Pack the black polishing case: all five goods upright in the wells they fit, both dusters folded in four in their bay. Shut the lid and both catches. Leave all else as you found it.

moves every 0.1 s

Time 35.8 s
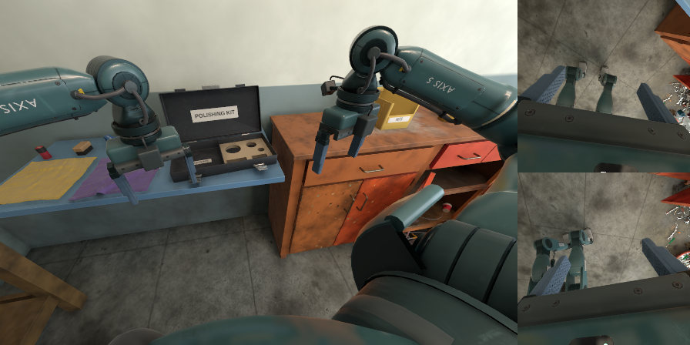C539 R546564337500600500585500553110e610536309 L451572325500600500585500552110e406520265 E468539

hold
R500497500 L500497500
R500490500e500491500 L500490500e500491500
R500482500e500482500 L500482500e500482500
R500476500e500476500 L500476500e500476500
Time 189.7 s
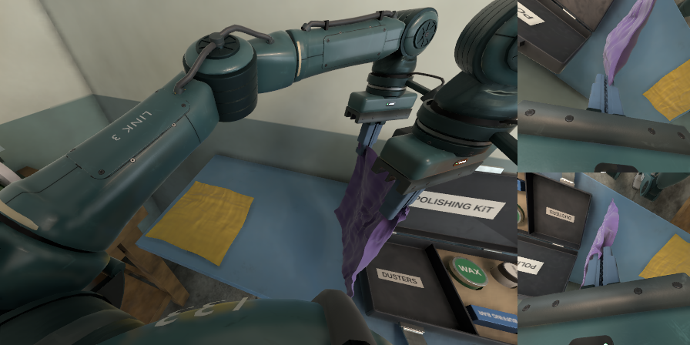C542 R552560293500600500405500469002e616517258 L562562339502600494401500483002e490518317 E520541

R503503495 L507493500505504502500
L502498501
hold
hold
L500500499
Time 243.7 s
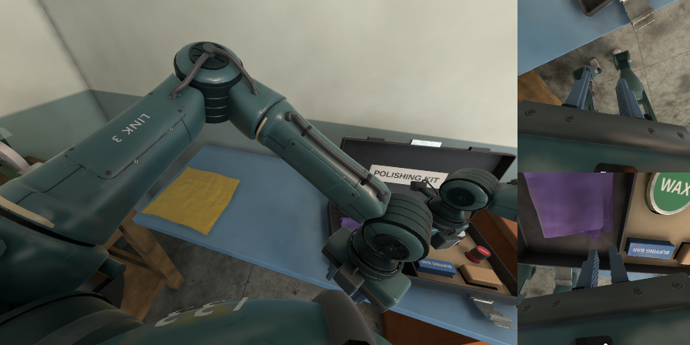C542 R593614306500600500600500508017e629538244 L543604282500600501558500418040e485521321 E520541

R502493497500518500500e501495497
R502493497500518500500e502495495
R502493497500519500500e501496496
R502493497500519500500
R501493497500519500500
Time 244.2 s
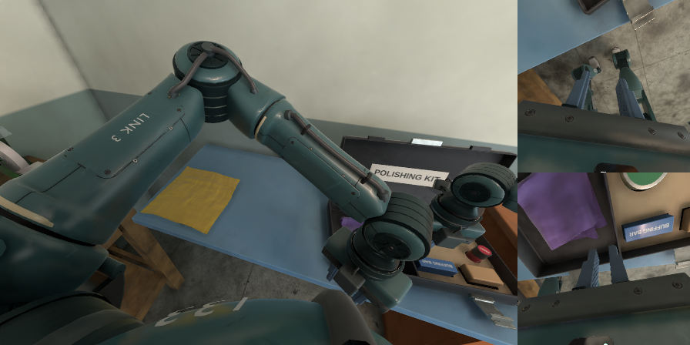C542 R594609305499600500597500474017e629535242 L543603282500600500558500418040e485520321 E520541

R501492498500518500500
R502493497500518500500
R502494497500519501500
R502494497500519501500
R501494497500519500500
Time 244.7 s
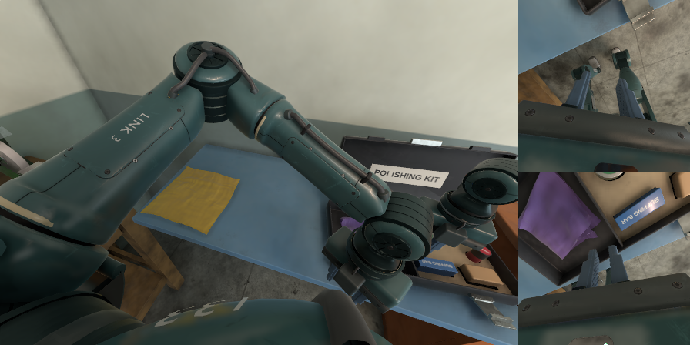C542 R595606303499600500582501442017e630535239 L543603282500600500558500418040e485520321 E520541

R501495497500519500500
R502495497500518500500
R502495497500517500500e501494496
R501495498500515500500
R501496499500511500500
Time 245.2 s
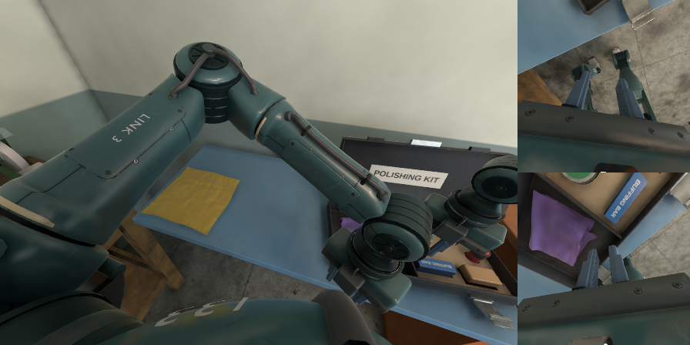C542 R596604302499600500560501420017e631533237 L543604282500600500558500418040e485521321 E520541

R500499499500506500500
hold
hold
hold
B502503504
B506507512
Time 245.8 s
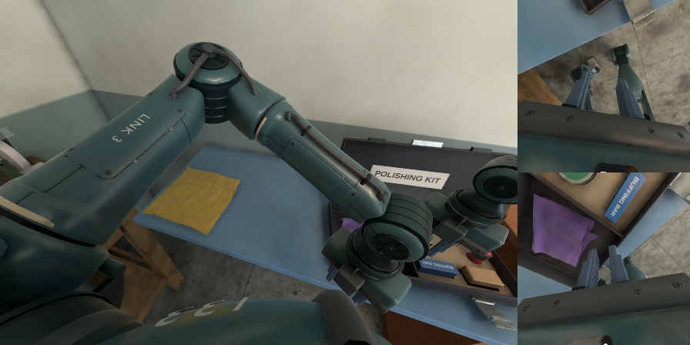C542 R596604302499600501558501418017e631533236 L542604282500600500558500418040e485521321 E520541

B510513522
B514519532
B517524540
B520529547
B523532553
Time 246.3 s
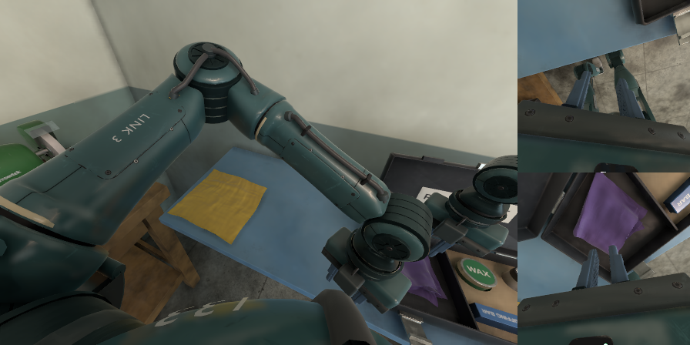C542 R596604302499600500558501418017e632533233 L543604282500600500558500418040e488521320 E520541

B525535559
B526537562
B526539564
B526539563
B526538562
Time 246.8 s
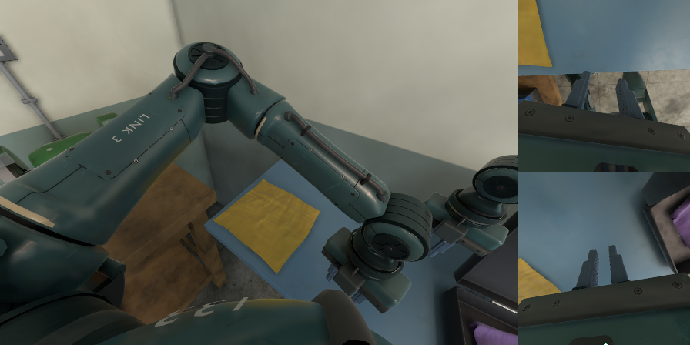C542 R596604302499600500558501418017e632533232 L543604282500600500558500418040e488521319 E520541

B525536559
B523533555
B520529550
B517525543
R501500499 B515520534
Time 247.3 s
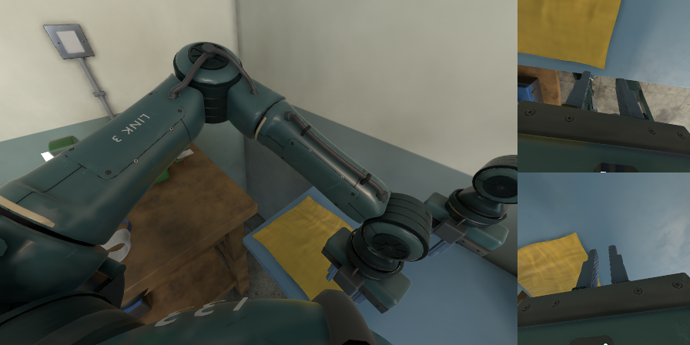C542 R596604302499600500558501418017e632533234 L543604282500600500558500418040e487521320 E520541

B511515525
B507509516
B503504507
hold
hold
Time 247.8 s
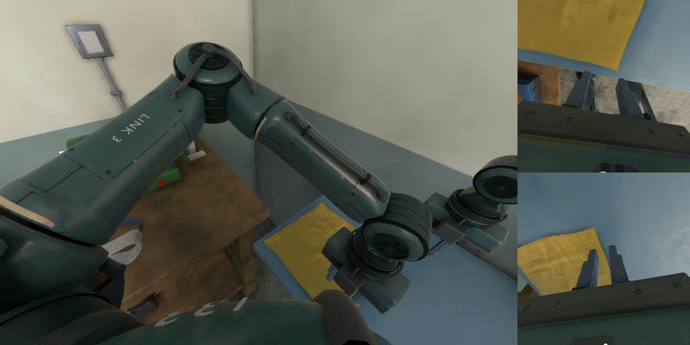C542 R596604302499600500558501418017e631533237 L543604282500600500558500418040e485521321 E520541

hold
hold
R497508503500500500515 L501508497500500500492
R495517506 L504516493
R492526510500500499500 L506526489
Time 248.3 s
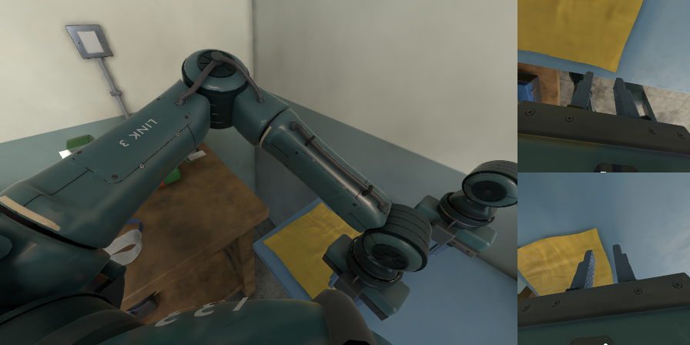C542 R594608304499600500558501418032e630535239 L544608280500600500558500418032e487523321 E520541

R490531512 L507531487
R491527511 L505527489
R494518508 L504518492
R497509504 L502509496
hold
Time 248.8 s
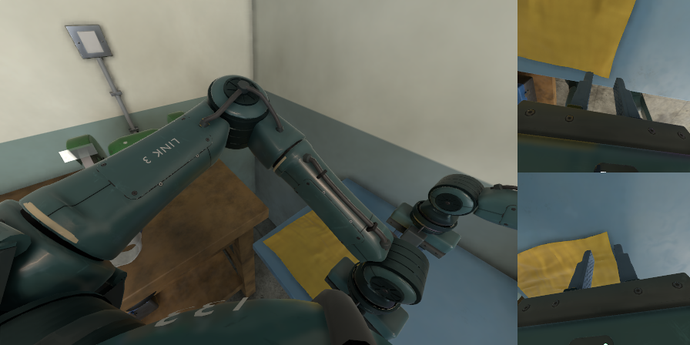C542 R591619308500600500558500418032e628540246 L546619276500600500558500418032e493530318 E520541

L500500500500501500500
L500500500
hold
R500500500 L500501500
R499506499 L500507499500499500500
R499513498 L501514498501499501500
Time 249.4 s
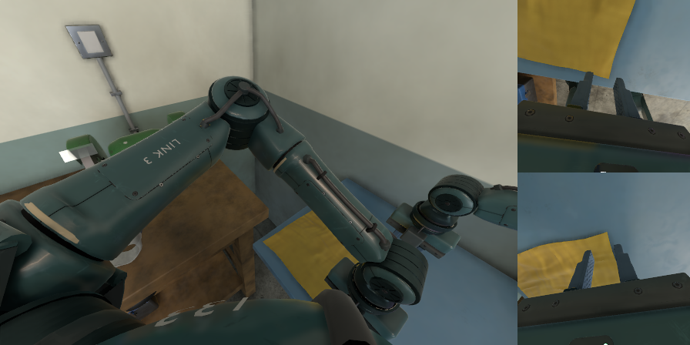C542 R591619308500600500558501418032e628540246 L546620276500600500557500418032e494531318 E520541

R498521497501499500500e499505502 L502522497501499501500
R498525497501499501500 L503526497502499501500e507523497
R498521498501499501500 L501523498e504526499
R499516499e499503502 L501517499e500522501
R500513500e499506502 L500513500500499500500e499518500
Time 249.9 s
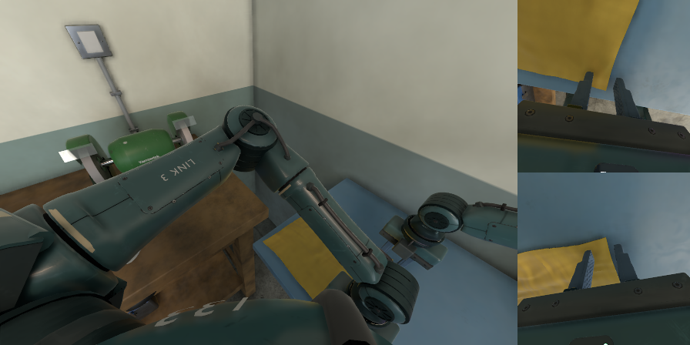C542 R590630306499600502558502419032e627543248 L547631275498600502558503419032e497541317 E520541

R500511500 L500511500e499516500
R500506500 L500506501500500500500e498508501
Le498505501
hold
hold
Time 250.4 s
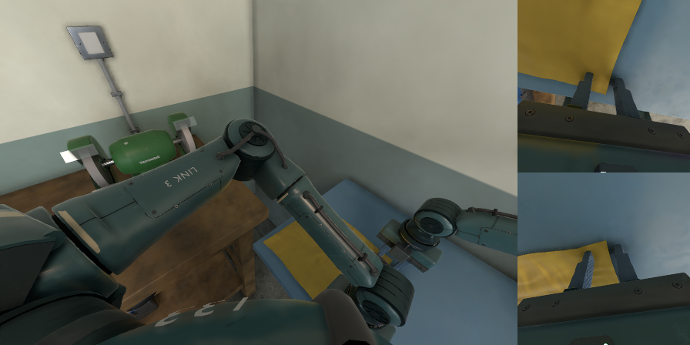C542 R590633307499600502558503419032e627545248 L547634275498600502559503419033e496546317 E520541

R500502500500500500468 L500504500500500500467
hold
hold
hold
L500505499
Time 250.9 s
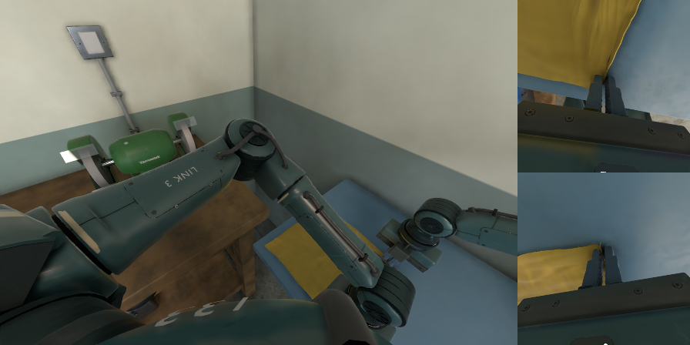C542 R590633307498600503558503419003e627545248 L547633275498600503559503419003e496546317 E520541

hold
hold
hold
R502494498498500499500 L500496499498500499500
R504486494497500498500 L503488496497500499500
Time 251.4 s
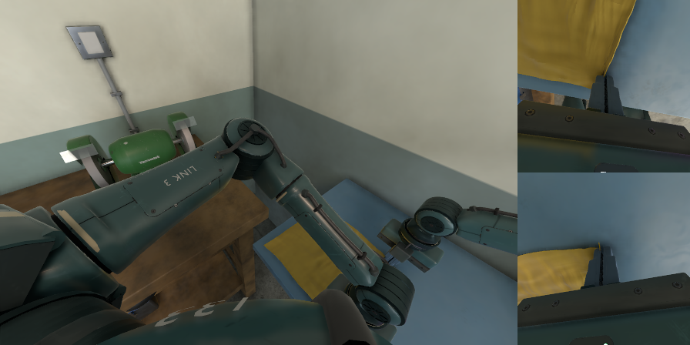C542 R590631306499600501558501419002e627545248 L547632274499600501559501419002e495545317 E520541

R511483486 L511484485
R515485479499500500500 L515484478
R505483493 L506482491
R488479515 L491479513
R477478532 L478479530499500499500
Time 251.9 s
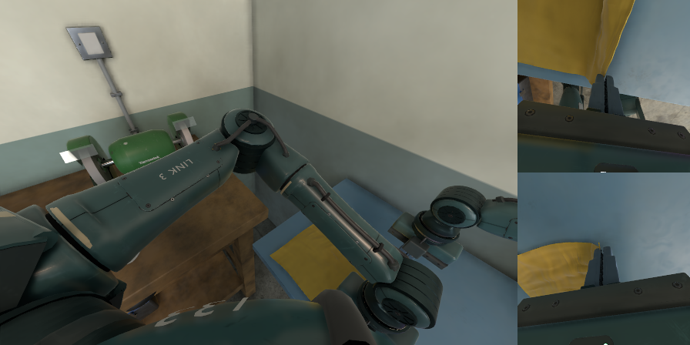C542 R591621305500600500559500419002e629541244 L548622273500600500559500419002e496541317 E520541

R473481537 L473481536e463481523
R472486538 L472485538e460481521
R471490539e475496538 L471489539
R472497538 L472497538
R474503535 L474504535
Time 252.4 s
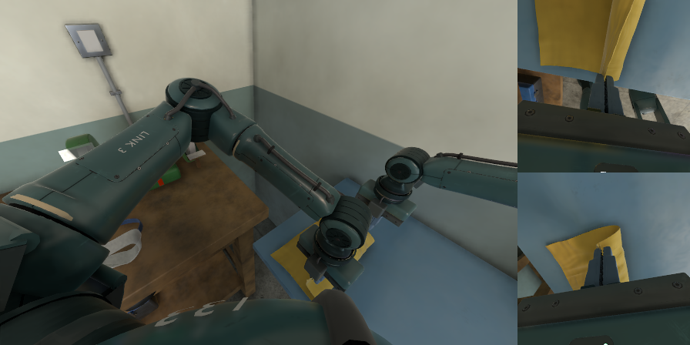C542 R576615325500600499559499419002e617538264 L533616293500600499559499419002e475533328 E520541

R481508526 L481508526
R488508517 L487508517
R494505508 L494505508
R498502503
hold
hold
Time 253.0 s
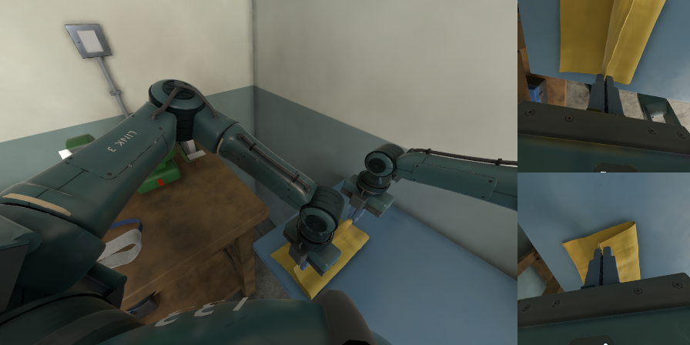C542 R571618332500600499559500419002e610541272 L528619300500600500559500419002e466534331 E520541

hold
hold
R497504503 L496504504
R493508508 L492508509
R488513513 L487513514
R485516516 L485516516
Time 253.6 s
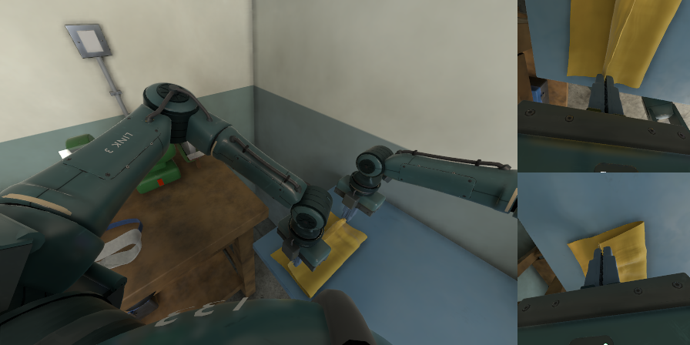C542 R568622336500600499559499419002e606544274 L524623304500600500559500419002e463536331 E520541

R486517515 L486517515
R489516512 L488516513e491505501
R492513509e487506508 L492514510
R495510506 L495510507
R498505504 L497506503
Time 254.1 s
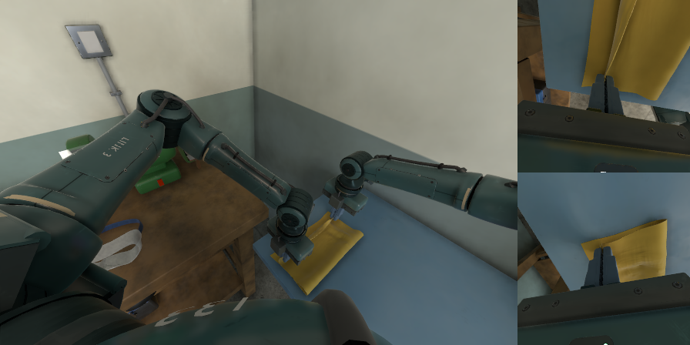C542 R563629341500600499559500419002e598549280 L520630309500600500559500419002e458539332 E520541

hold
hold
hold
hold
R500500500500500499540 L500500500500500500540
R500500500500500499540 L500500500500500500540
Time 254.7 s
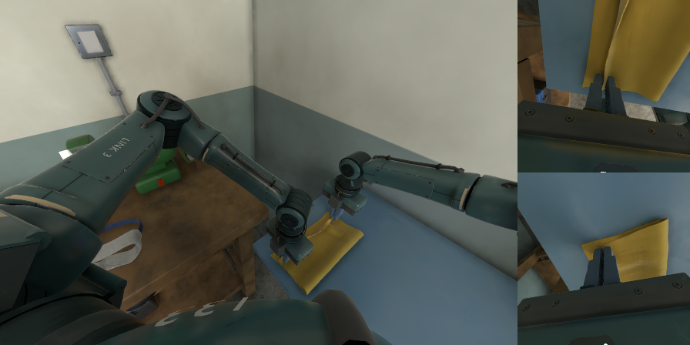C542 R563629341500600499559499419007e598549280 L519630310500600500559500419012e458539332 E520541

R500500500500500500540 L500499501500500500537
R500500500500500500532
hold
hold
hold
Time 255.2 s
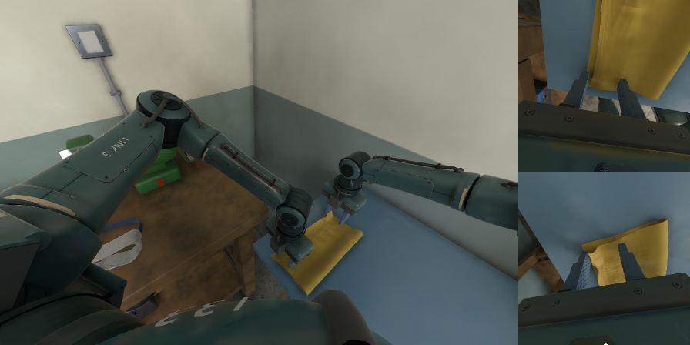C542 R563629341500600499559499419043e598549280 L519630310500600500559500419044e457539332 E520541

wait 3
R500498500 L500498499
R500490499 L501491499
R501481498500499500500 L501482499500501500500
R503474493500496500500 L501474501500504499500
R505472488501491500500 L501472504500508499500
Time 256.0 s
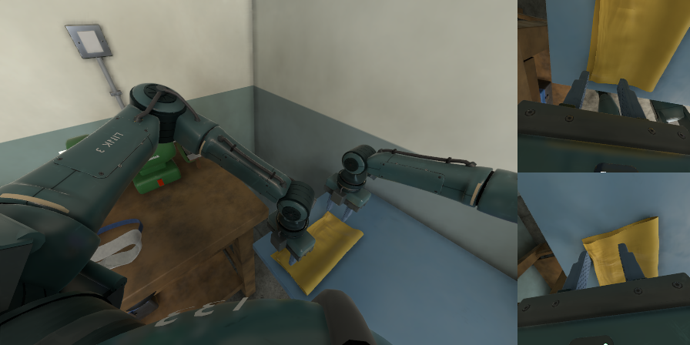C542 R564622340500600499561499420043e600545279 L520623310500600500557500418044e456535332 E520541

R507479484502486499500 L501479508500513499500
R507490480502483499500e519488487 L501489511500517498500
R507496479502482499500e517491486 L501495513501519497500
R507497479502481498500e517493485 L500497513501519497500e495498499
R507498479502481498500e516496485 L501497513501519498500
